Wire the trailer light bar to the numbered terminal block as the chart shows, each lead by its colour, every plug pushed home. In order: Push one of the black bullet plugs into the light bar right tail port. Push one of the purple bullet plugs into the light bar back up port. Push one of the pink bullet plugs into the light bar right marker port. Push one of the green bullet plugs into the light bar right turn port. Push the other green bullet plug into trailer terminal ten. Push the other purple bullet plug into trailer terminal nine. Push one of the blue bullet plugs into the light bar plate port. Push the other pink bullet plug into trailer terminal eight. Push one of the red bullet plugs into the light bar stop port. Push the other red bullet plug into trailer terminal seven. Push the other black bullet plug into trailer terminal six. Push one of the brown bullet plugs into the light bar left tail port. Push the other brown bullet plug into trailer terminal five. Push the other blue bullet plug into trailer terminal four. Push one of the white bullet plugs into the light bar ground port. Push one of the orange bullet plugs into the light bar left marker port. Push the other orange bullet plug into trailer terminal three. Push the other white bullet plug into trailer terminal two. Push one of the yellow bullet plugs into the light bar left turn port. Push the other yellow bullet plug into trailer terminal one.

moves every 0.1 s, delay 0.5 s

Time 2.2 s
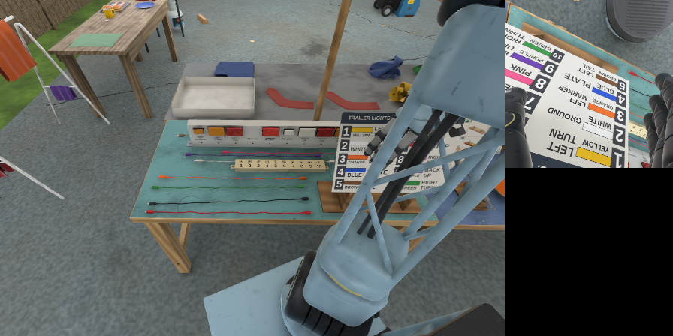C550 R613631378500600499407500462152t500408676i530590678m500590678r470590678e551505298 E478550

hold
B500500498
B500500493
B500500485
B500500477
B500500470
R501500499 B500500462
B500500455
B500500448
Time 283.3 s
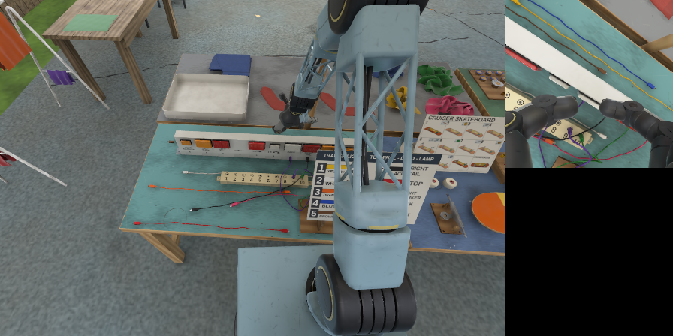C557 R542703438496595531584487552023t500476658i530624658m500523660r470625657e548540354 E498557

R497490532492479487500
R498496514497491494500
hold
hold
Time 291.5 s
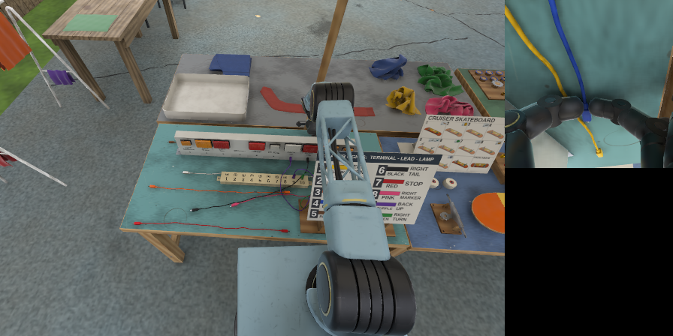C557 R595765468533594491537496593004t500482658i530608670m500510661r470605671e560624388 E498557

R498424498t500508496i500498501m500488493r500498501
R495425496i500499500m500487492
R484430489t500509495i500499500m500485491
R472435482t500510494i500498500m500484490e487445477
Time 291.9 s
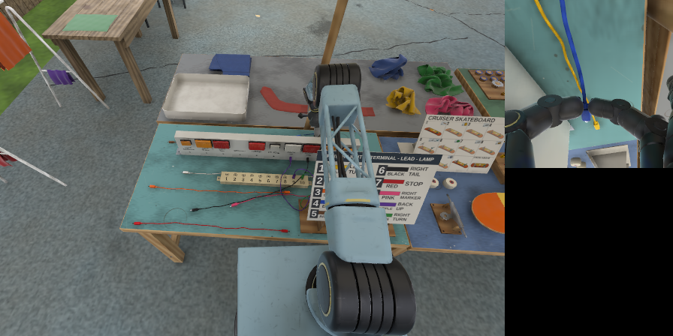C557 R596746467534594493537494593004t500482658i530601674m500509661r470597675e559608387 E498557

R458441483i500497501
R449446489i500496502
R443452499i500497502
R440454506
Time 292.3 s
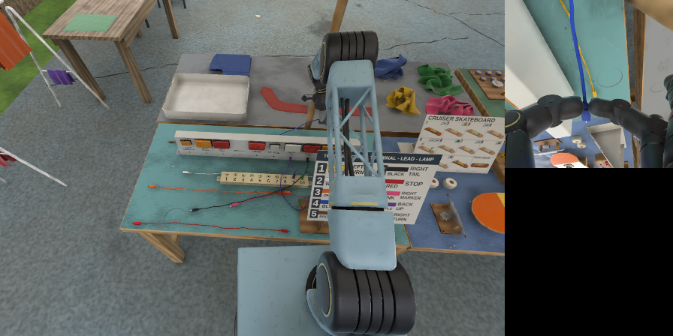C557 R594716466534594493537494593004t500482658i530600674m500509661r470595676e557584381 E498557

R439455510
R439456511
R440456511
R440455511
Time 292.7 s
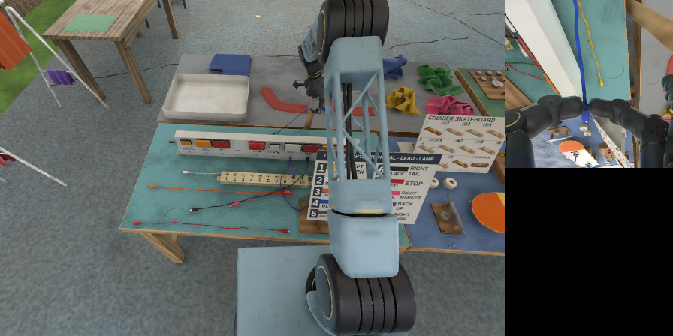C557 R578693460534594493537493593004t500482658i530597676m500509661r470594676e550563372 E498557

R442454511499499500500
R443454510499497500500
R444453510498491498500
R445451510498483496500
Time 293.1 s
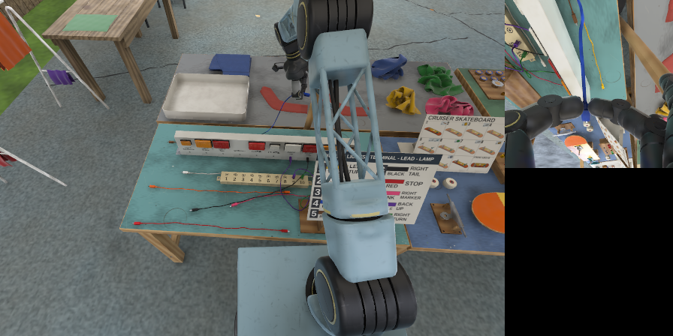C557 R554675464534594493537494593004t500482658i530595677m500509661r470594676e539557367 E498557

R445449509498476495500
R446448508498472494500
R448448508499469492500
R448448509500466491500
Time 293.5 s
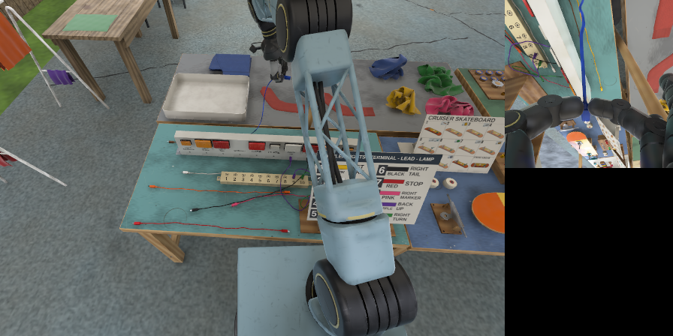C557 R531657468534594493534494594004t500482658i530595677m500509661r470594676e529557365 E498557

R448448509501464491500
R449447507502463491500
R450447507504462491500e490475476
R451446506505461492500e496471474
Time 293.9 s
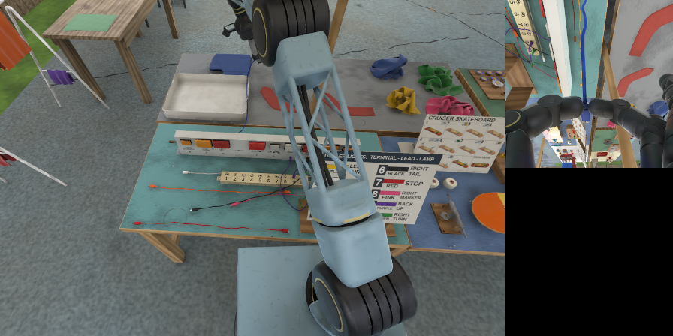C557 R509636472542591503501496600004t500482658i530595677m500509661r470594676e518557362 E498557

R455444505506462493500
R459441503507463494500
R467436499507465495500
R475431495507466496500
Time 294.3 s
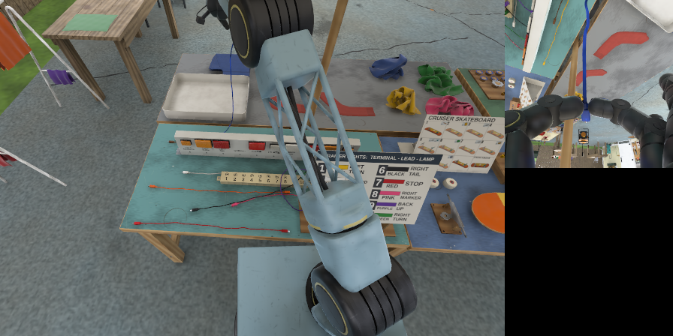C557 R489615476545585527453497588004t500482658i530595677m500509661r470594676e509552355 E498557

R484428491507469497500
R490429489507473499500
R493438489505480500500
R495451492503486500500
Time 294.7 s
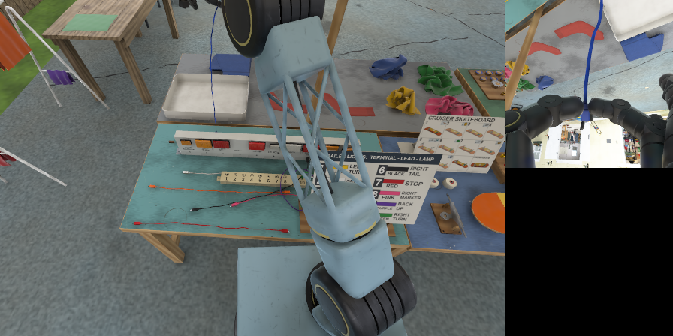C557 R470593479532578554415499552004t500482658i530595677m500509661r470594676e509541344 E498557

R497473497502492500500
R499490500
R501499500
Rt500507496m500488493r500499500
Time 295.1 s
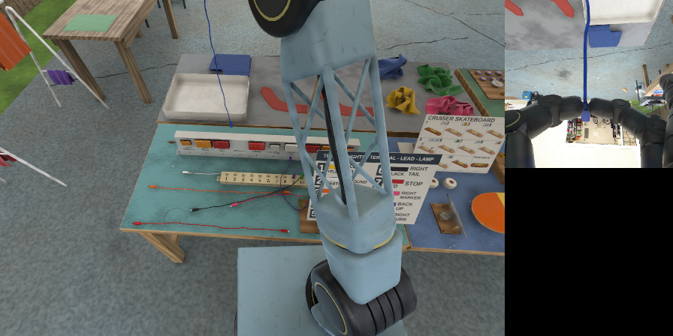C557 R463565475510572569401500514004t500482658i530595677m500509661r470594676e518527333 E498557

Rt500505497m500492495
hold
Ri500500499r500501500
R501500500
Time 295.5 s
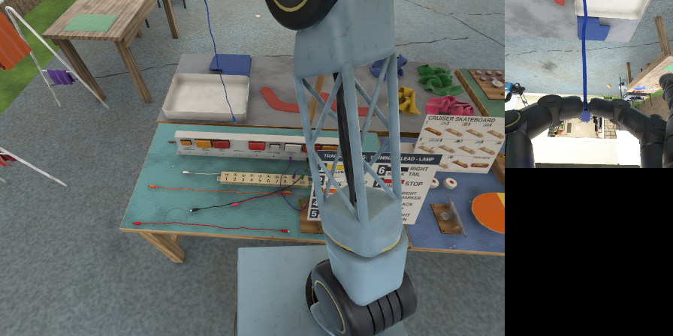C557 R461555474503570571400500504004t500482658i530595677m500509661r470594676e522524329 E498557

R501500500
R501500500
hold
hold
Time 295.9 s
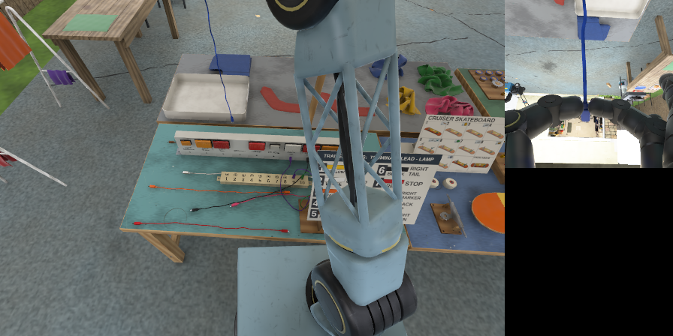C557 R461555474503570571400500504004t500482658i530595677m500509661r470593676e522523329 E498557

hold
hold
hold
hold
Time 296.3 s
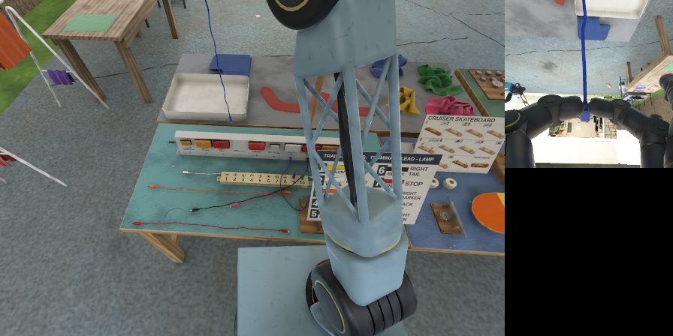C557 R462555474503570571400500504004t500482658i530595676m500509661r470595676e523523329 E498557

hold
hold
hold
hold
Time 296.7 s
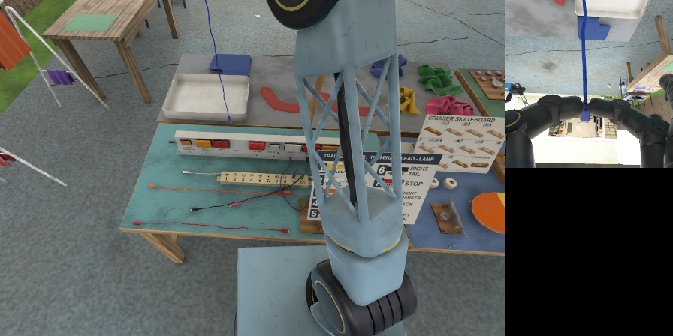C557 R462555474503570571400500504004t500482658i530595676m500509661r470595676e523523329 E498557

hold
hold
hold
hold
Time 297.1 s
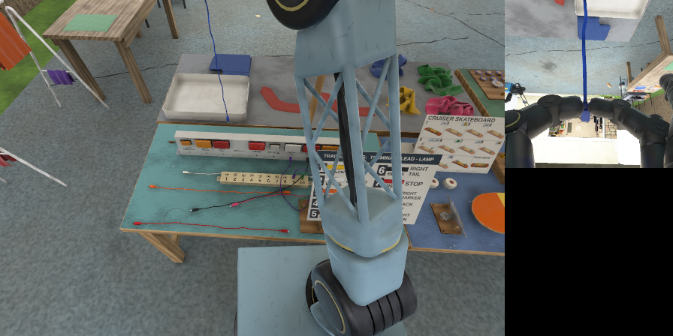C557 R462555474503570571400500504004t500482658i530595676m500509661r470595676e523523329 E498557

hold
hold
hold
hold
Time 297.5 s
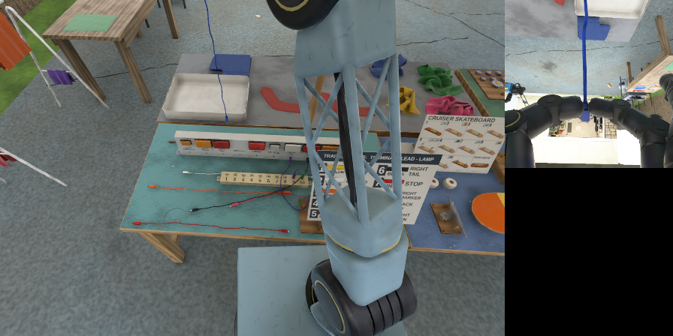C557 R462555474503570571400500504004t500482658i530595676m500509661r470595676e523523329 E498557

hold
hold
hold
hold
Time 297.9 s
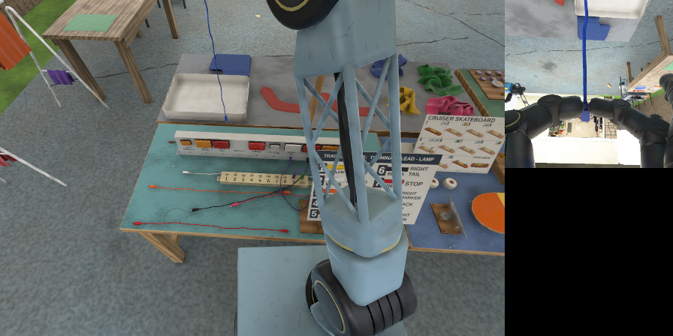C557 R462555474503570571400500504004t500482658i530595676m500509661r470595676e523523329 E498557

hold
hold
hold
hold
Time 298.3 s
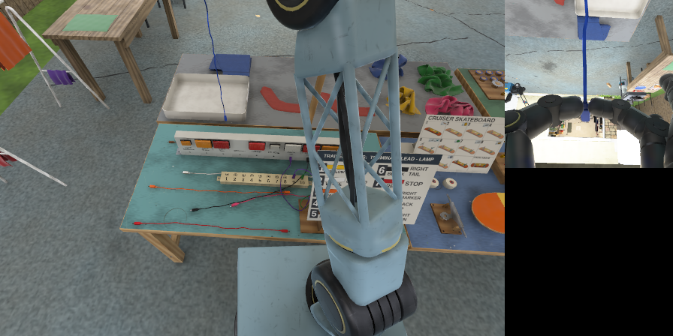C557 R462555474503570571400500504004t500482658i530595676m500509661r470595676e523523329 E498557

hold
hold
hold
hold
